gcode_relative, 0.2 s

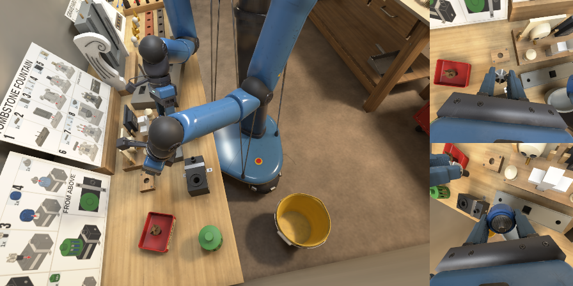R 411 -71 960, 37 16 -91, -27 -92 -28, 55. L 571 -5 952, 18 -46 -87, -93 -36 -1, 28. Base. Camera 673 367 1518, -39 -37 -84, -52 84 -13

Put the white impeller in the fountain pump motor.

T1 G91 G1 X0.0 Y0.0 Z0.0 A0.0 B0.0 C0.0 S45.1
T2 G91 G1 X-19.4 Y41.3 Z-0.2 A0.0 B0.3 C5.3 S0.0
